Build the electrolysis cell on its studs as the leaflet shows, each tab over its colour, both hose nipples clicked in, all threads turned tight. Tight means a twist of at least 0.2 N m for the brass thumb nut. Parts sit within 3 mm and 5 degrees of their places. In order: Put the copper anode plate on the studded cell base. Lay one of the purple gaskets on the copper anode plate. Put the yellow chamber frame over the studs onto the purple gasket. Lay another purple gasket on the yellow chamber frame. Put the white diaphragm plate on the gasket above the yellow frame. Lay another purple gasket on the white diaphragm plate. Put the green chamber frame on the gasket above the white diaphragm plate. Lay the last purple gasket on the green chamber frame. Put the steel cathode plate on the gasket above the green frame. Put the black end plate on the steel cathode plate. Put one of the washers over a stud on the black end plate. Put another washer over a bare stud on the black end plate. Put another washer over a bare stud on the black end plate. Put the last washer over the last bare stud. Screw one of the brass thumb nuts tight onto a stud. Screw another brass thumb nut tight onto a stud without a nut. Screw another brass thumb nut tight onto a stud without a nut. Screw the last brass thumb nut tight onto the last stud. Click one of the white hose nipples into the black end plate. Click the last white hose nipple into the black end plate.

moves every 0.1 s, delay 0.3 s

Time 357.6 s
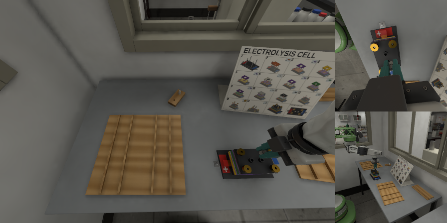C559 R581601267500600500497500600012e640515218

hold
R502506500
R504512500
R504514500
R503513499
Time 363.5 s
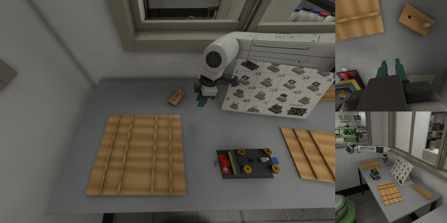C559 R537609327500600499498501600024e600529279

R472510538
R479507529
R487504519
R495502510
hold
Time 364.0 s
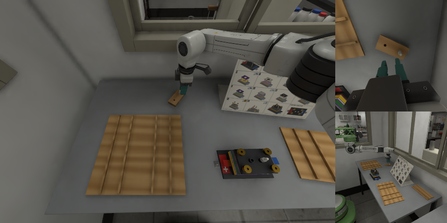C559 R519615349500600499498501600024e573537291

hold
hold
R500499500
hold
R500498501
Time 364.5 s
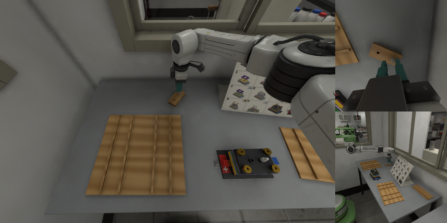C559 R516617355500600500498500600024e566539292

hold
R500499500
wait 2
R505507501
R509515503
R507521502
R502521500
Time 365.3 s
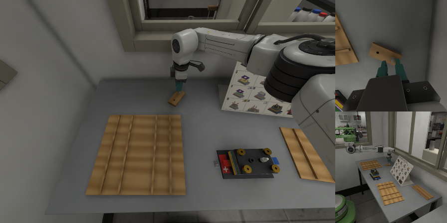C559 R516616355500600500498500600024e566539292

R500517500
R500512500
R501506500
hold
hold
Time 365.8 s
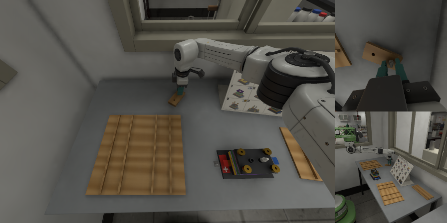C559 R518626356500600500497500600024e565544291

hold
R500499500500500500476
hold
hold
hold
hold
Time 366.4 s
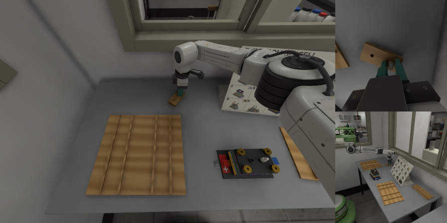C559 R518628356500600500498500600024e565545291

hold
R500495499
R500486499
R503478495
R509473486
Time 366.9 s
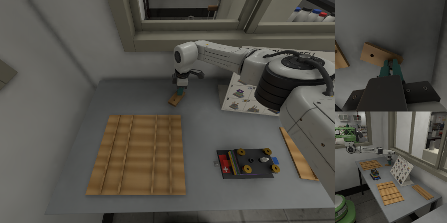C559 R518628356500600500498500600012e565545291

R516475475
R522479466
R525483461
R526484458
R527484457
